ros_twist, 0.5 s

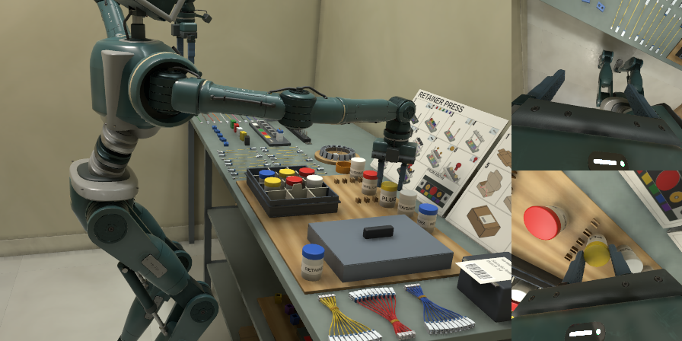R 617 -399 70, 0 0 -100, 69 -72 0, 44. L 239 259 324, 0 0 -100, 0 -100 0, 110. Base. Camera -271 -1431 566, 40 85 -34, 91 -41 4

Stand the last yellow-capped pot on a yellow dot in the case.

right_twist: {linear: {x: -0.046, y: 0.010, z: 0.118}, angular: {x: -0.01, y: 0.01, z: -0.02}}
right_gripper: {position: 0.040}
left_twist: {linear: {x: 0.000, y: 0.000, z: 0.000}, angular: {x: 0.00, y: 0.00, z: 0.00}}
left_gripper: {position: 0.110}
cmd_vel: {linear: {x: 0.000, y: 0.000}, angular: {z: 0.000}}
